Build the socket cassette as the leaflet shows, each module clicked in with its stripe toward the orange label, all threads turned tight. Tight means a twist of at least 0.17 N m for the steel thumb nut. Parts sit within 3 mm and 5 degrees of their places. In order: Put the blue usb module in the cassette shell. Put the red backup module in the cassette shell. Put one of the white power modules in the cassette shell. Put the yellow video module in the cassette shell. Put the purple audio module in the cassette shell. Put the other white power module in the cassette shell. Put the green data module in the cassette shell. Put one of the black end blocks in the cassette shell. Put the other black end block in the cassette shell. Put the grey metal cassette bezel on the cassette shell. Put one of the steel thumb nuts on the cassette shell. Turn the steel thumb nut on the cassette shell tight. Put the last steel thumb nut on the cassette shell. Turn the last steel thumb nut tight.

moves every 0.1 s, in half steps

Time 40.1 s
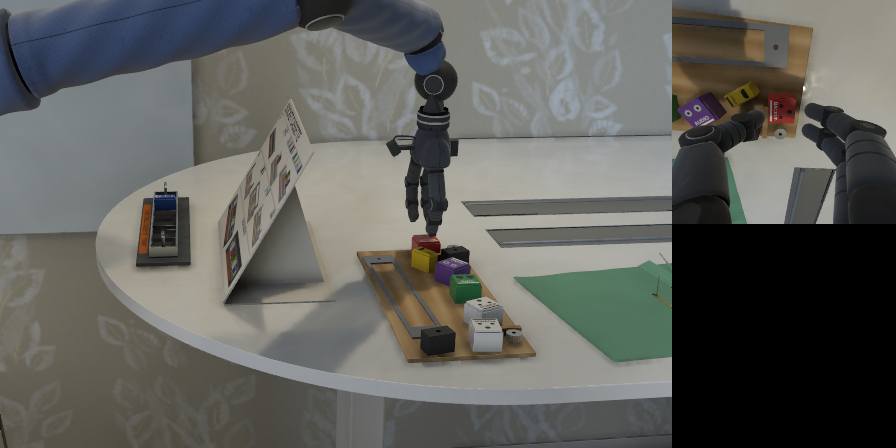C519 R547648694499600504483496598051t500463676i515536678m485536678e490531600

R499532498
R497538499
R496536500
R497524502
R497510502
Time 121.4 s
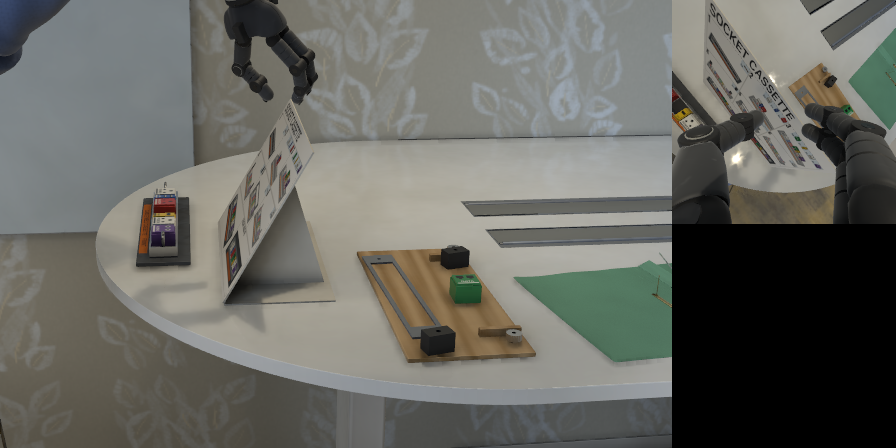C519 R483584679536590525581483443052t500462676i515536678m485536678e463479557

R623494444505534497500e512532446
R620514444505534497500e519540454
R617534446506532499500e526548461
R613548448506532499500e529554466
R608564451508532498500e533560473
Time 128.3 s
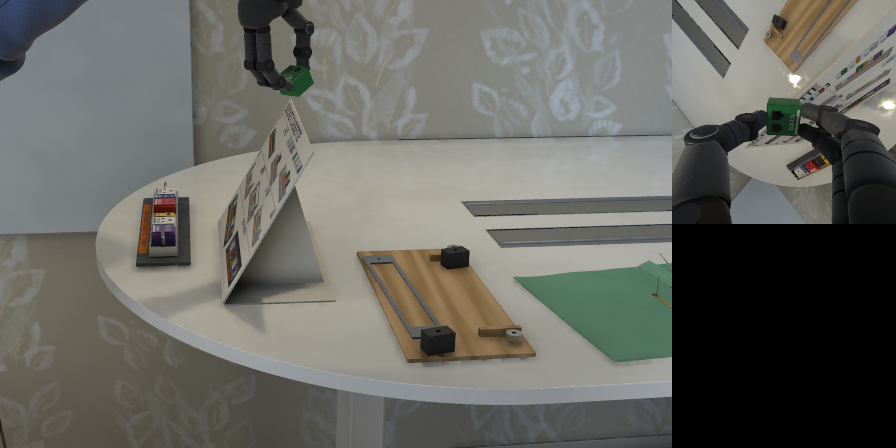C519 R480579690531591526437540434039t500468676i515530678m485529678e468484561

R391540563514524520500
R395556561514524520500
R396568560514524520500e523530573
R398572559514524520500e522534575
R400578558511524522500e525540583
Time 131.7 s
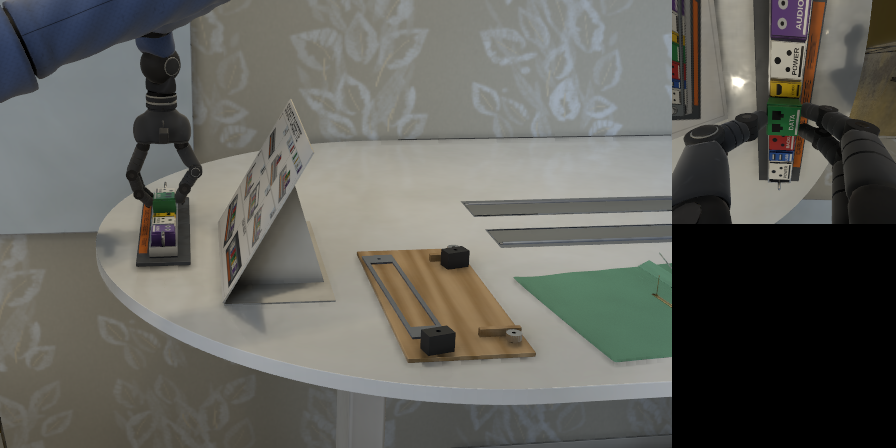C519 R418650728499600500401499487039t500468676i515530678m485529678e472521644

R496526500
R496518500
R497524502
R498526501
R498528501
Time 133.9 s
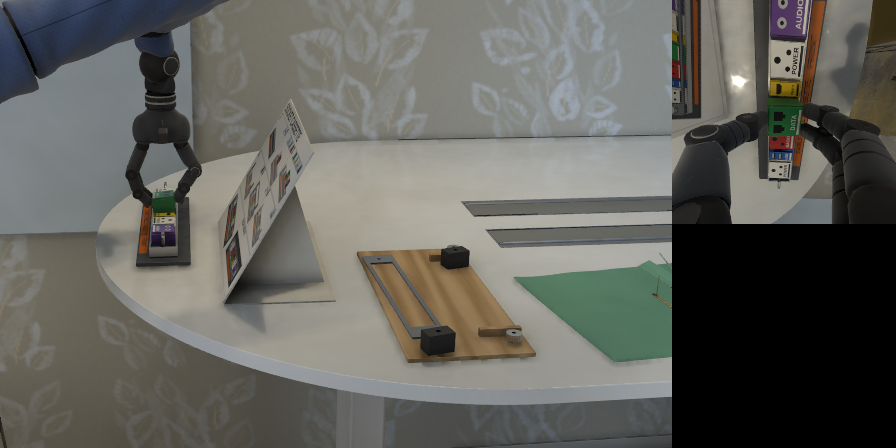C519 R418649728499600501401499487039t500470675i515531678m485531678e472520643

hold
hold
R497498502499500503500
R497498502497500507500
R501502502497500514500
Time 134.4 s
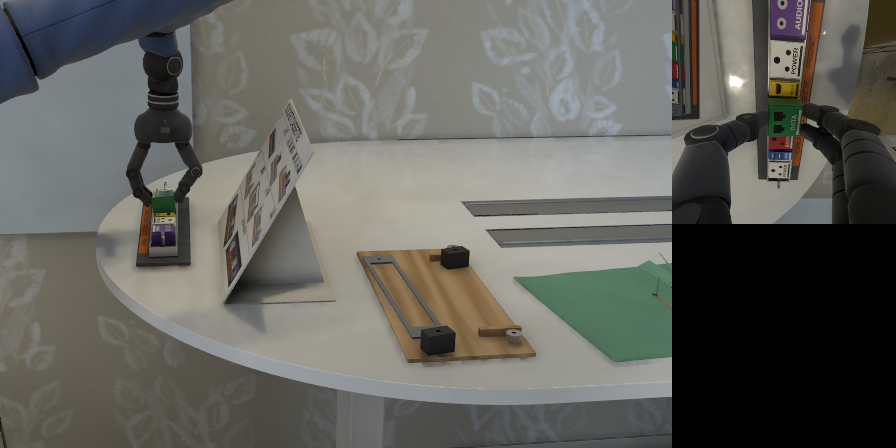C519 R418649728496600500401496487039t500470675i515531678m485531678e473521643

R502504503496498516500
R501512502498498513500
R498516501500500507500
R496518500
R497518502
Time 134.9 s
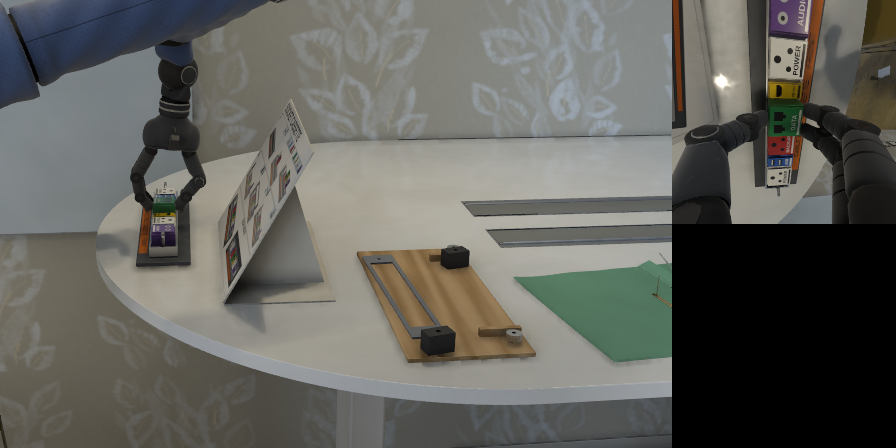C519 R419653728487599499402487486039t500470675i515531678m485531678e477527640

R497514502
R497514502
R498512501t500527489i500481495m500481495
R497514499
R497516502
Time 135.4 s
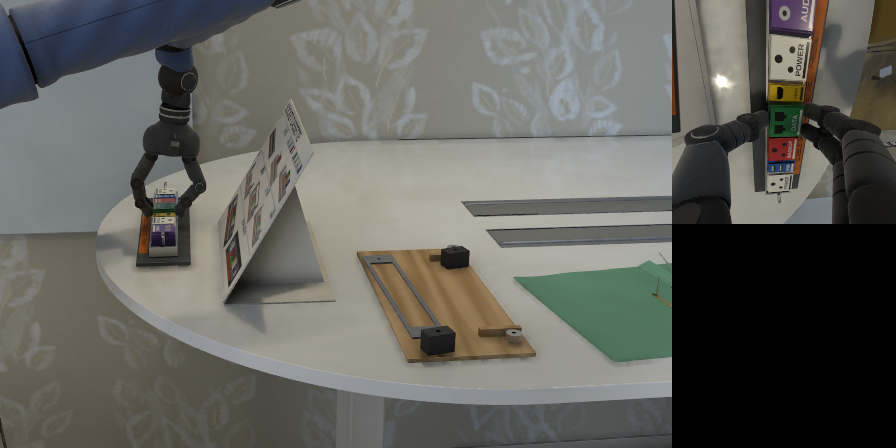C519 R419656728487599499402487486039t500471675i515532678m485532678e477529640

R497516502
hold
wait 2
R496502500t500513496i500489498m500489498
R496500500t500501500i500499500m500499500
R496496500t500499500i500501500m500501500e497494502
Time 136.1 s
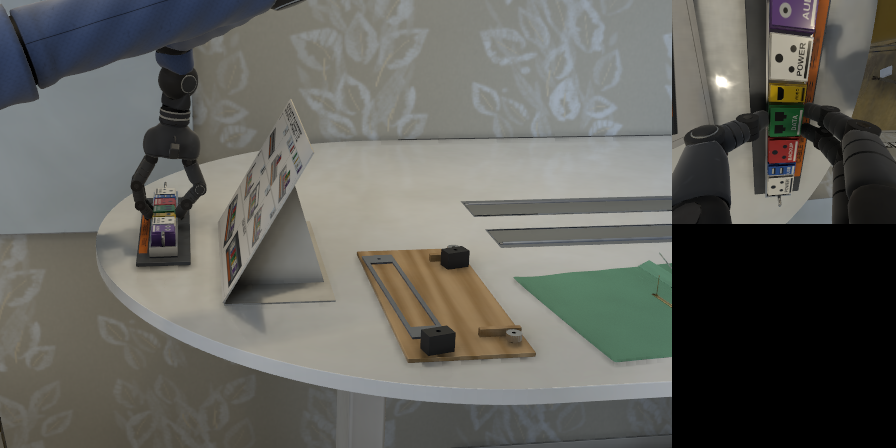C519 R419656728487599499402487486040t500470675i515533679m485533679e477530641

R496486500t500498500i500503500m500503500
R497462499t500497500i500503500m500503500
R502436499503500498500
R518408491511498496500t500498500m500502500
R539392483520498490500t500497501e513430413
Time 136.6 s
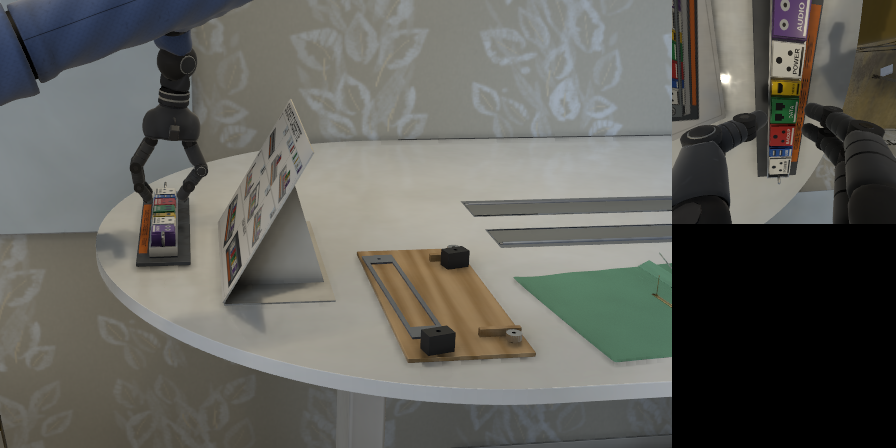C519 R420644728489599502402490486048t500466675i515536679m485536679e477522635

R560382475529498482500t500497501m500501499e516422383
R570386469536496478500t500497501m500500499e516432364
R577390470537496476500
R583394471531496474500
R586400472517496478500
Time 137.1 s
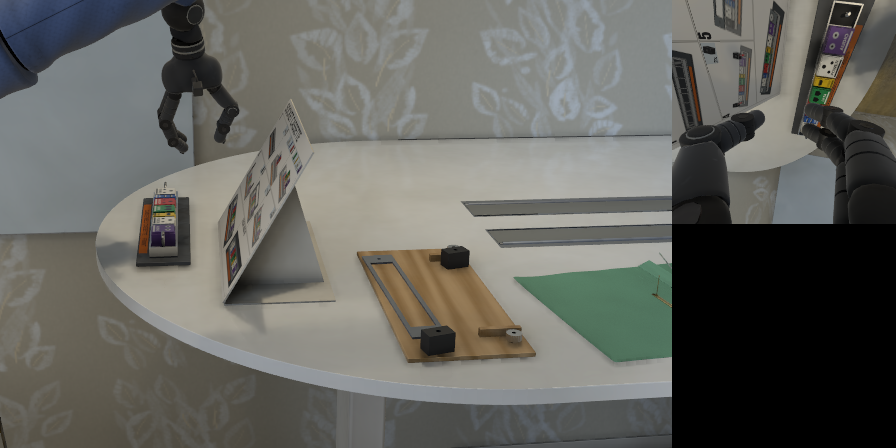C519 R440614720508595532403514483051t500463676i515537679m485537678e480503601

R591404473506498482500e489454408
R597410472501498486500e483458421
R601414470496498486500i500500499e483462426
R606422466494498487500e485472437
R612426465494498487500e486478443
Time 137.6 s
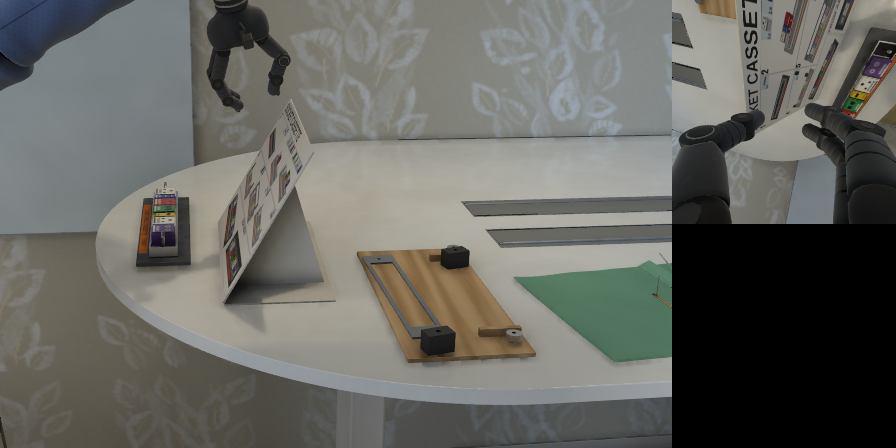C519 R468591711520592533406527480051t500463676i515536678m485537678e475492580

R620442463494500487500e491486450
R622458462494500487500e496496458
R627478463494498487500e502506464
R624500462493498485500e507516470
R624526462493500485500e514528477
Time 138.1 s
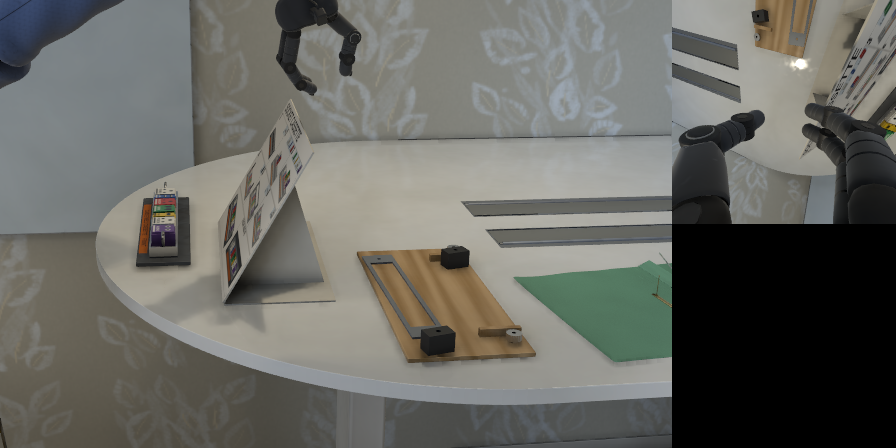C519 R502582700528591529409535477051t500463676i515536678m485537678e474491568

R622546462494500487500e521536480
R614564464494498487500
R606578466494498487500t500499500
R596592470494498490500
R591598473493498492500e530560503
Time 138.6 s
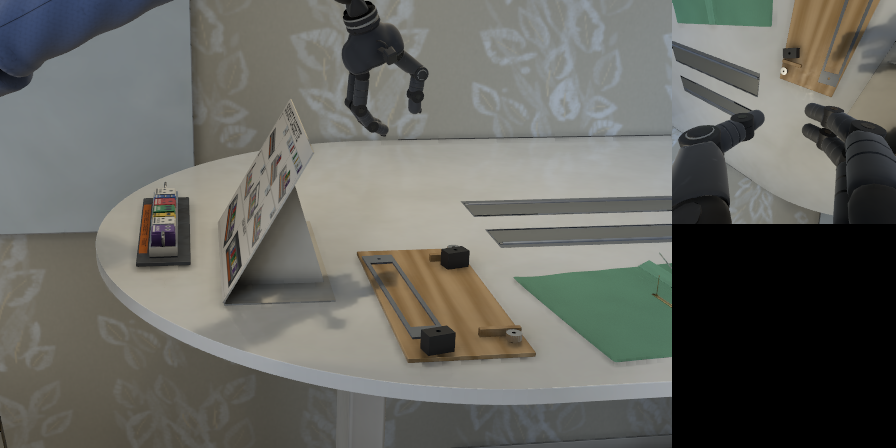C519 R533600690536590524413542472052t500462676i515536678m485537678e480503565

R584604477491498501500e529558520
R580610477487498510500e531562540
R573612482479496524500e532564572
R565610484474496534500e527566607
R550600491476496538500e521566628
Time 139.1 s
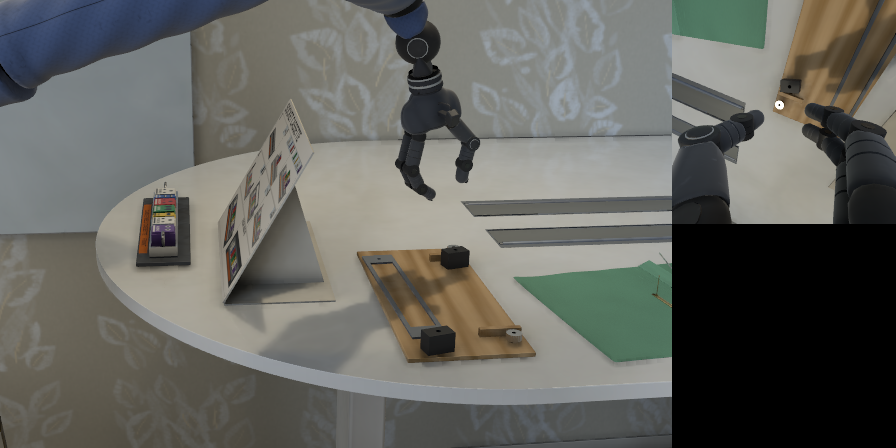C519 R554629683520597511409522464052t500462676i515536678m485537678e488518580

R536590494478498537500
R520568498482498527500
R506548499489498516500
R499528498495500508500
R498514497
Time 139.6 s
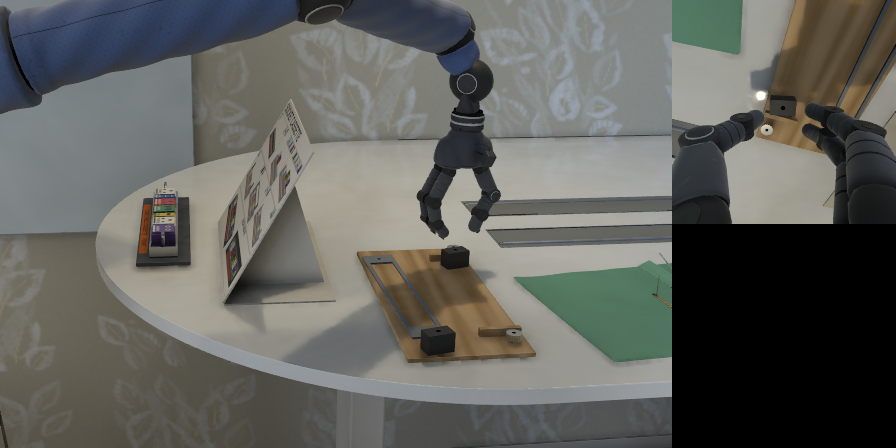C519 R560646681496600499408496461052t500462676i515536678m485537678e490530602

R496504500
hold
hold
hold
hold
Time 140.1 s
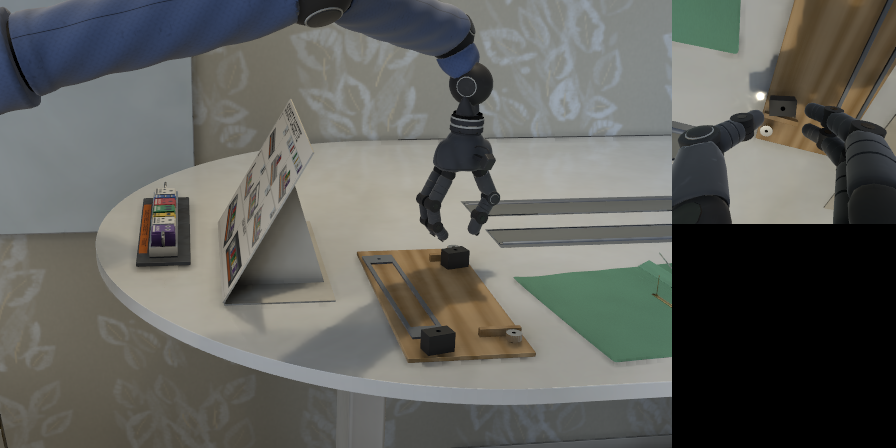C519 R559647681496600499408496462052t500462676i515536678m485537678e490531603

hold
hold
hold
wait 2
R496496500
hold
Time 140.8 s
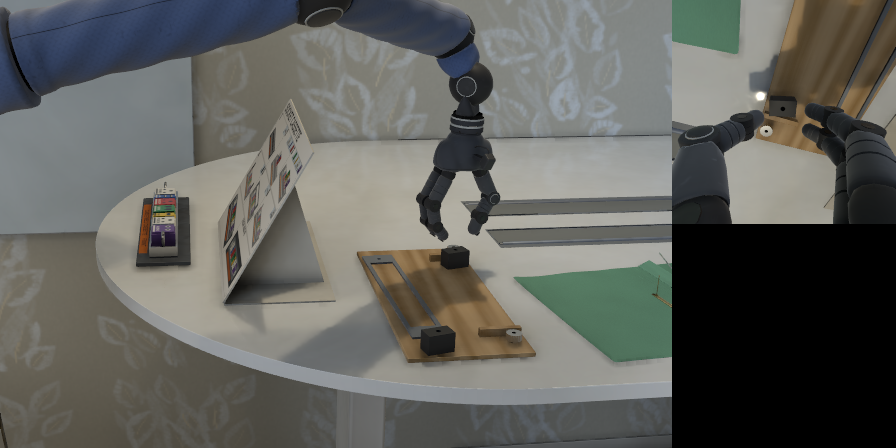C519 R559647681497600499408496462052t500462676i515536678m485537678e490531603

hold
hold
R496500500498498501500
R497506499
R497520499
R497530499
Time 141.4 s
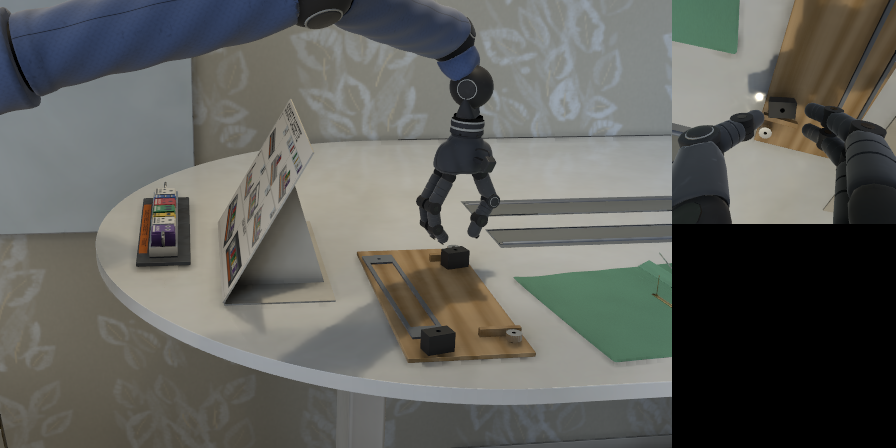C519 R559649681496600498408495461052t500462676i515536678m485537678e490532604

R497536499
R496534500
R496524500
R497510502
hold
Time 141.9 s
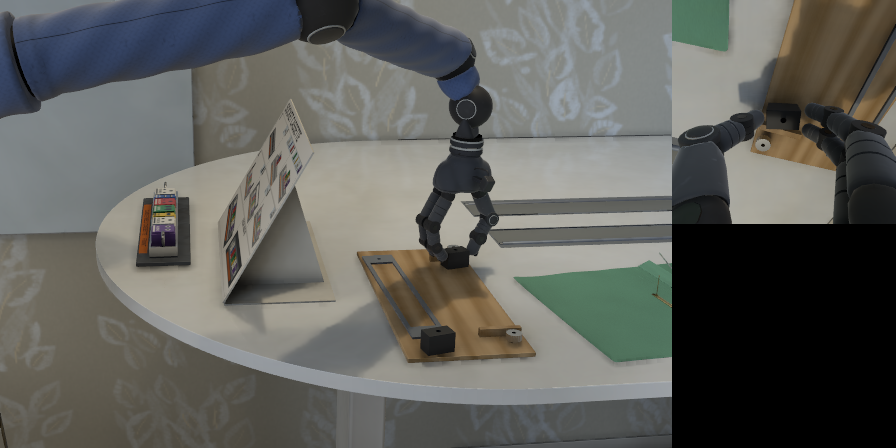C519 R560657681496600498408495461052t500462676i515536678m485537678e491537604

R496498500
hold
hold
Rt500503500i500496500m500496500
Rt500504500m500495500
Rt500504500i500496500m500495500
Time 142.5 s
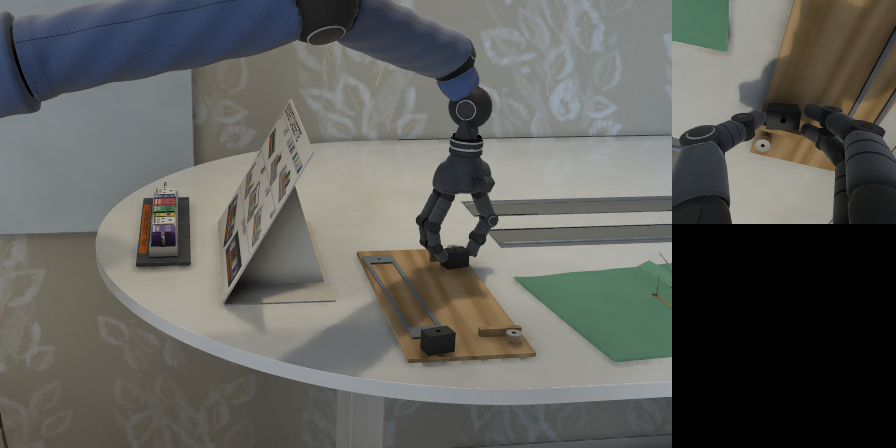C519 R559658681496600498408495461047t500464676i515534678m485534678e491537604

Rt500504500i500496500m500495500
Rt500504500i500496500m500496500
Ri500498500
Rt500513496i500491498m500490497
Rt500523492i500483495m500482494
Rt500525491i500481494m500481494
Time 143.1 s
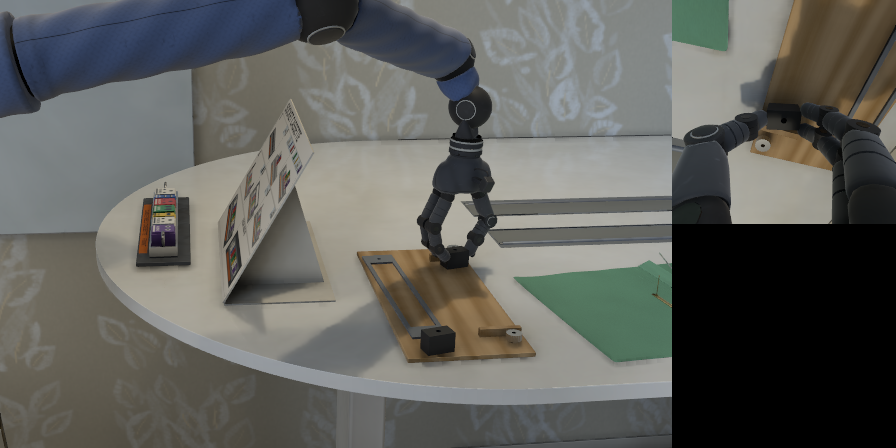C519 R559658681496600498408495461040t500468676i515530678m485530678e491537604

R496492500i500481494m500480494
R496482500i500482495
R494460501501500497500t500523492m500481494
R489436504503500493500
R469410514509502483500t500522493i500483495m500482495e493440446
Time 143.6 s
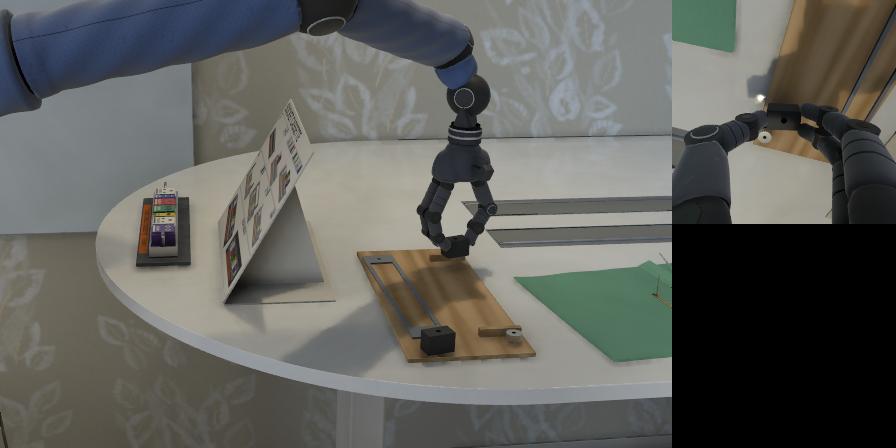C519 R559650681498600499408498461039t500469676i515530677m485530678e490532601

R450396521514502473500
R435390528522502466500
R428400532526502461500
R423402539528504465500
R417402545526504470500e482460439
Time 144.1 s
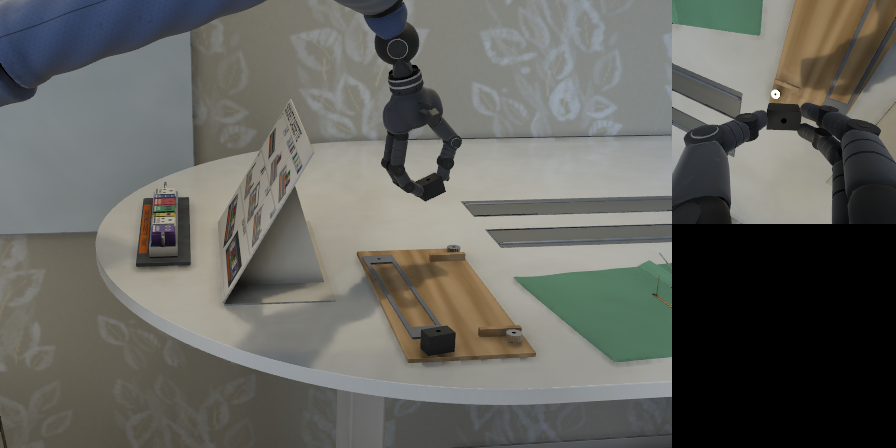C519 R544624689529594517412533466039t500469676i515530677m485530678e487515575

R413402550522504482500e479456466
R409404550515502493500e481458493
R407406551510502501500e482458509
R405410552507502508500e479458520
R404416553506502510500e480462529
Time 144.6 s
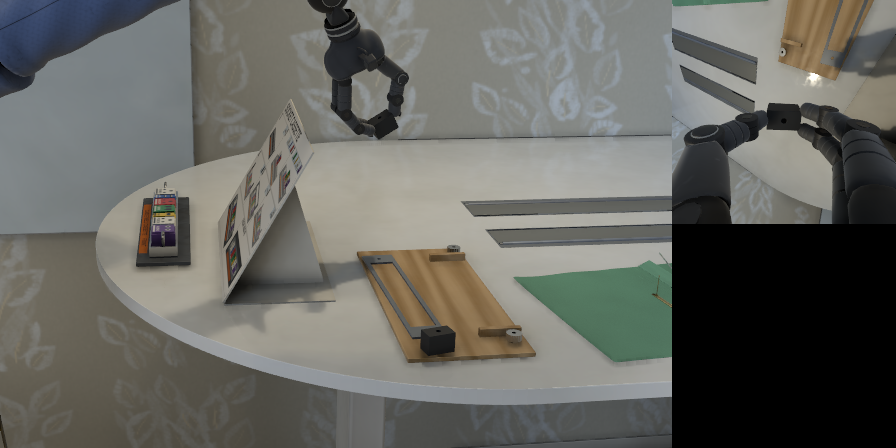C519 R521599703537589528414544475039t500469676i515530677m485530678e480501573

R403418556505502509500e480462533
R398428559505502509500e481464537
R393438562506502510500e481470542
R387450564506502510500e484476547
R383462566506502510500e486482550
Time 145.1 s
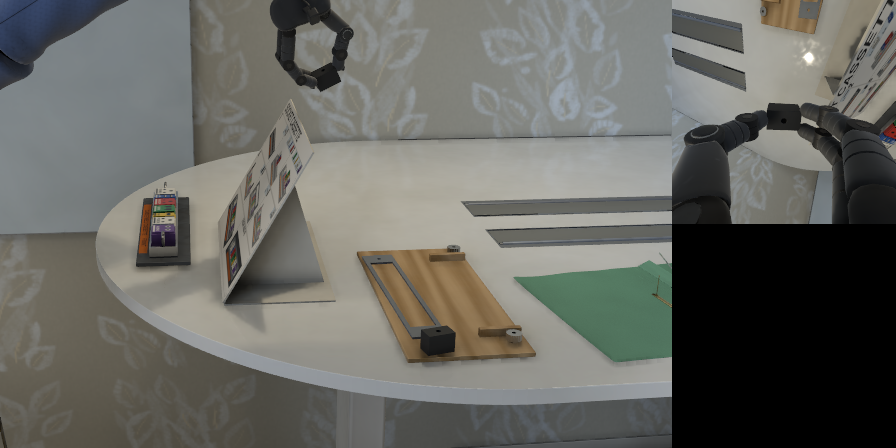C519 R494581719531589533410539479039t500469676i515530677m485530678e474491584

R380482568506500513500e490492557
R381500570507500512500e493502562
R383520569507502512500e498512567
R385536565506502510500e501520572
R390550562506500510500e504528572
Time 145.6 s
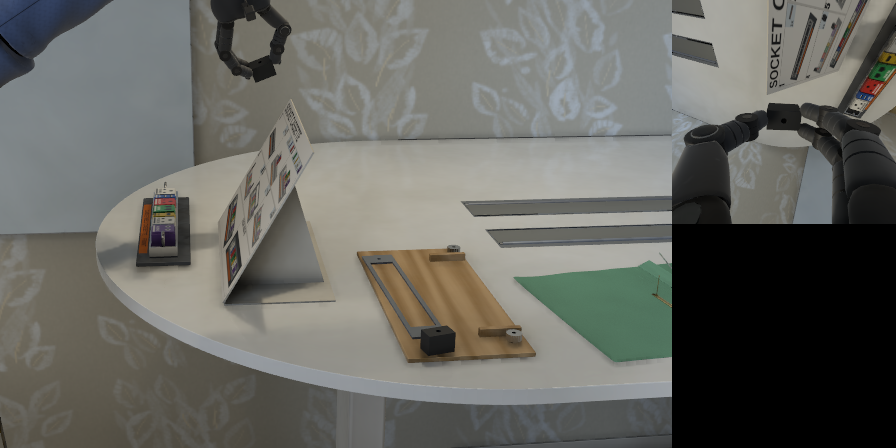C519 R463583738523590538407531483039t500469676i515530677m485530678e471490603

R392562561506500510500
R395572559504502511500
R399576557503502512500
R405582555495502515500e494550595
R408588553484502517500e482550609
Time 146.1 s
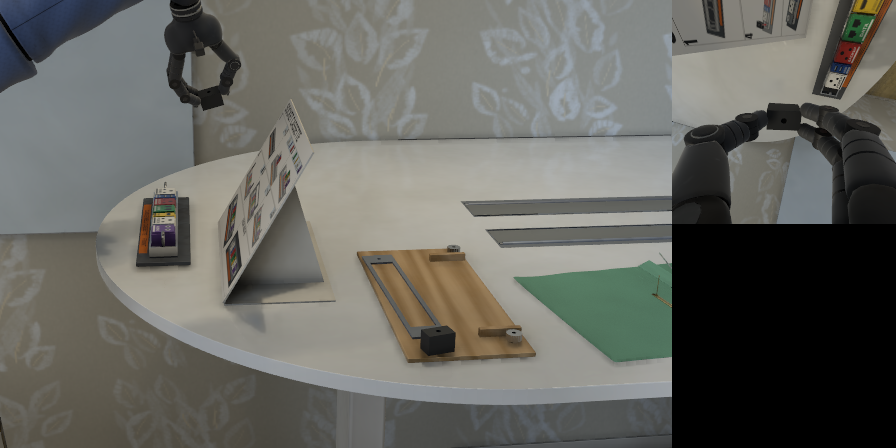C519 R437603753514591539403521486039t500469676i515530677m485530678e470500626

R414588554472504519500e467550623
R422588552463504520500e452554634
R431588544460502519500e442556636
R438590540461502517500
R450584530470502511500
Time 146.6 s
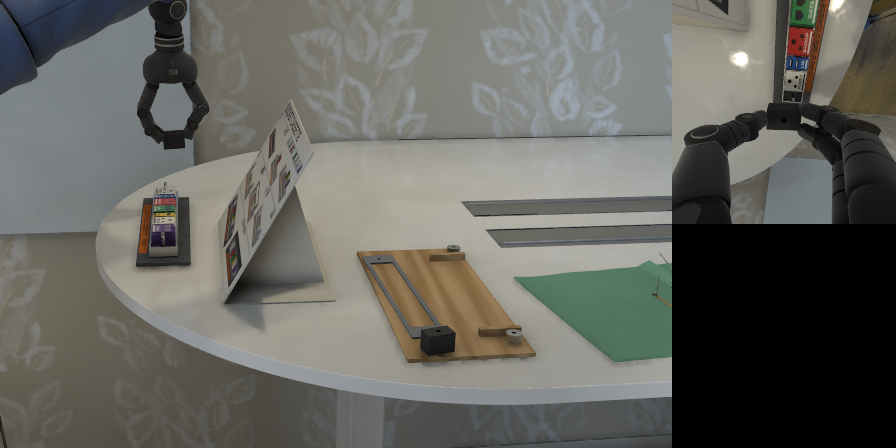C519 R417627766498600508401499485039t500469676i515530677m485530678e458513661

R465576519481502504500
R484560508491500501500
R493544500
R498524497
R498512497
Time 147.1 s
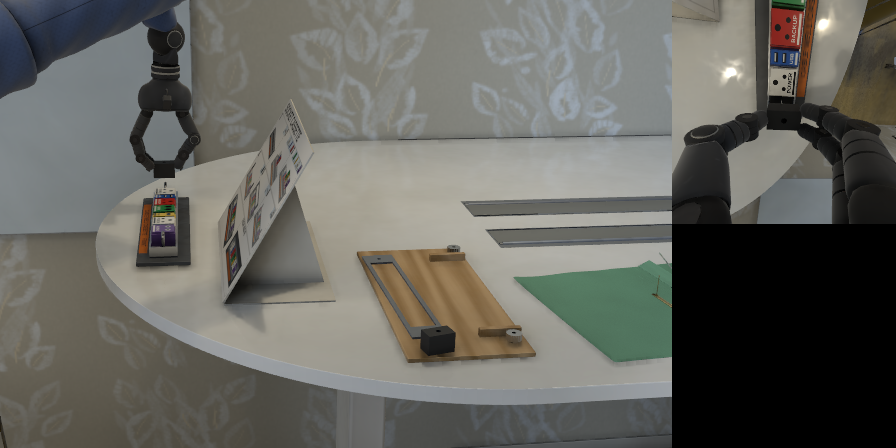C519 R412643768495600498401495486039t500469676i515530677m485530678e453524672

hold
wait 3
R499498498
hold
R501500497
hold
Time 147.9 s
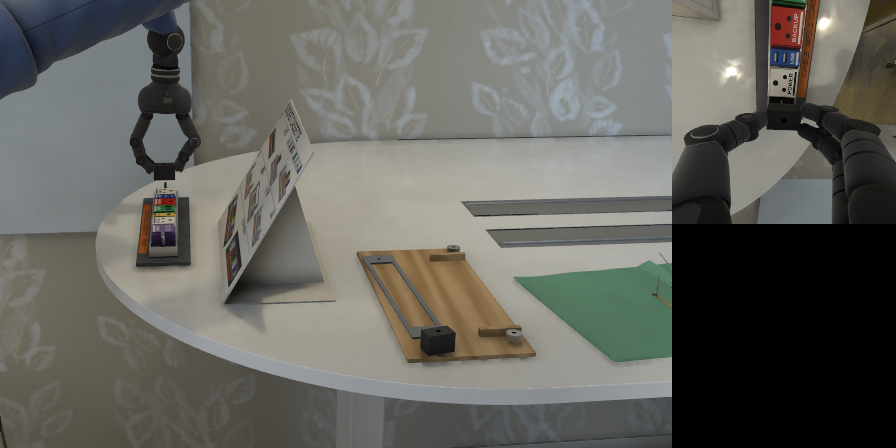C519 R412644768495600498401495486039t500469676i515530677m485530678e453524672

hold
hold
R500500496503500501500
R502502492
R503508493
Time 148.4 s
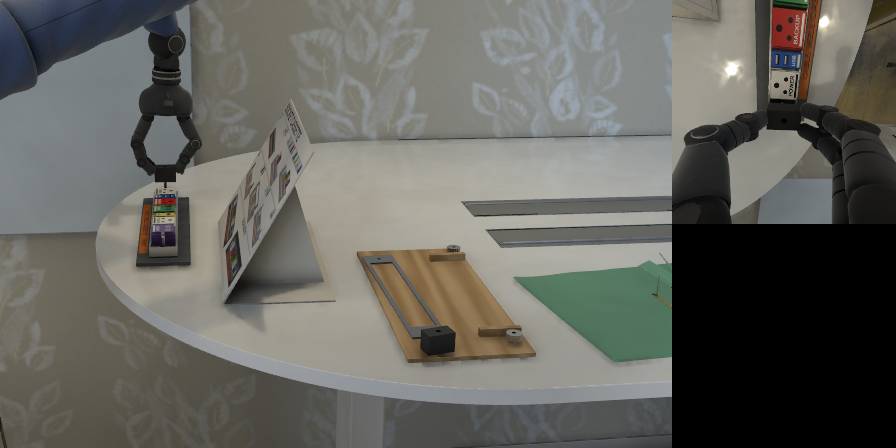C519 R413644767495600500401495486039t500469676i515530677m485530678e455525671

R499512498
R497510499
R497508499
hold
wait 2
R496506500
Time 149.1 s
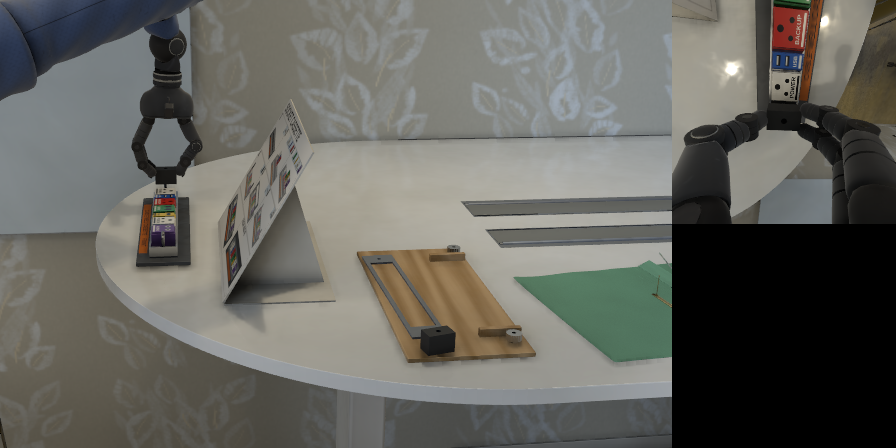C519 R413646767495600500401495486039t500469676i515530677m485530677e455526671

R496500500
R497494499
R497490499
R497484499
Re497490499
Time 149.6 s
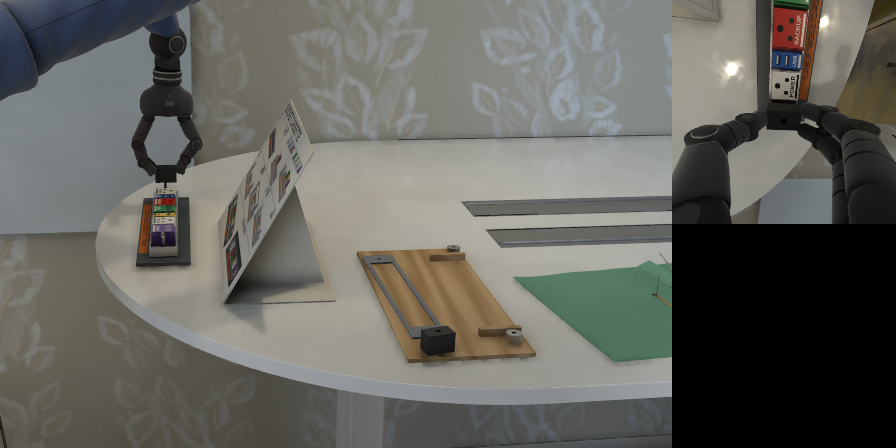C519 R413644768495600500401495486039t500468676i515530677m485530678e455525670

hold
hold
hold
hold
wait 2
R496496500
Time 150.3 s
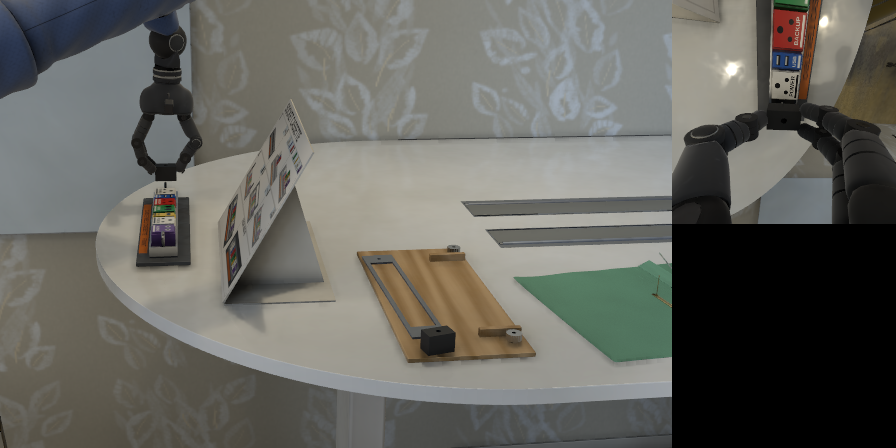C519 R413644767495600500401495486039t500468676i515530677m485530678e454524670

hold
hold
hold
R496500500502502499500
R494504501
R493508500
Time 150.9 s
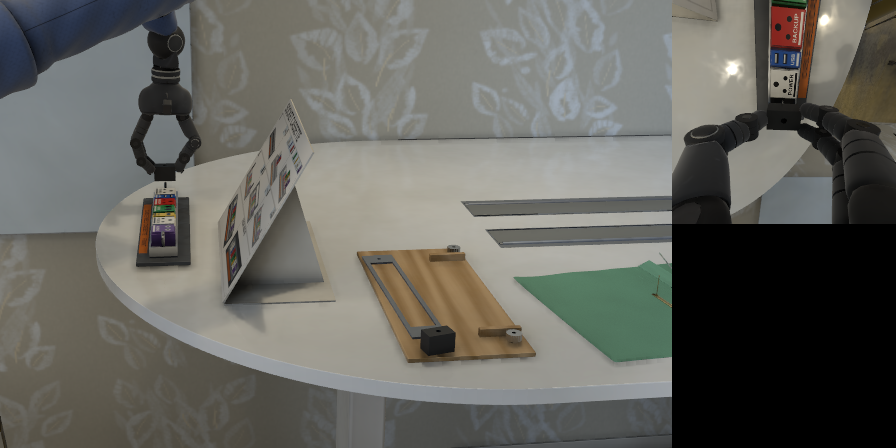C519 R413644768495600500401495487039t500468676i515530677m485530678e454524671

R497512499
R497510499
R497504499
hold
hold
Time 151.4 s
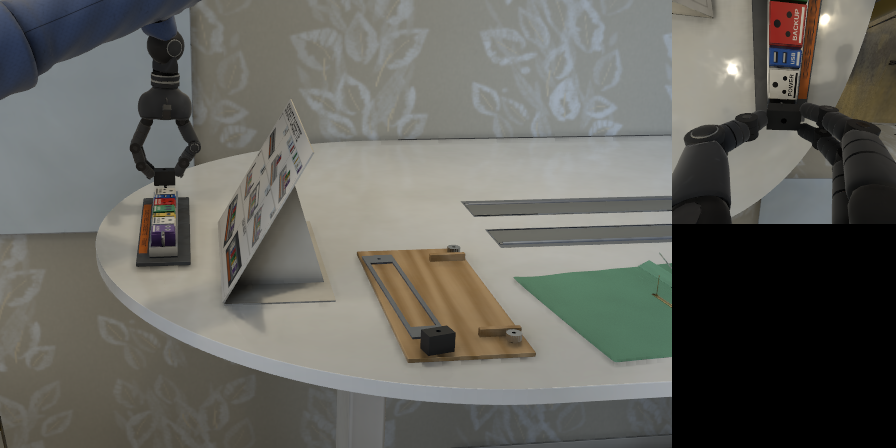C519 R412646768496600500401496487039t500468676i515530677m485530678e454526671

hold
R497500499
R497506499
R499514498
R499526498
R497534499
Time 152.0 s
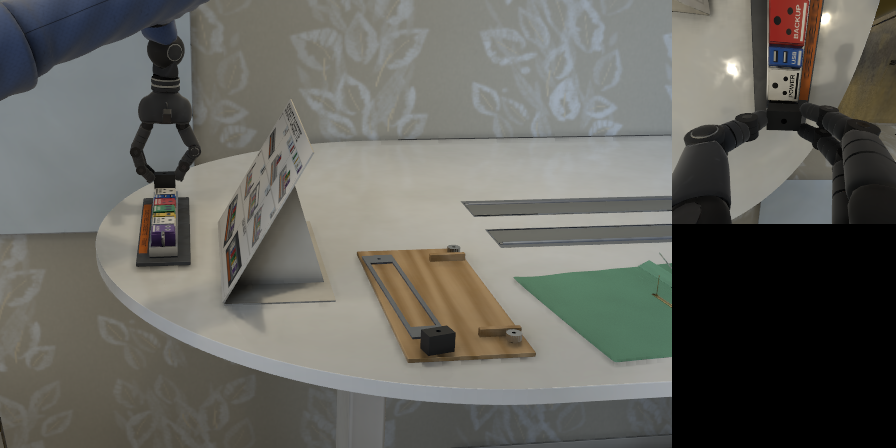C519 R412649768495600500401496487039t500468676i515530677m485530678e455528672

R496536498
R497524499
R496514498
R496510498
hold
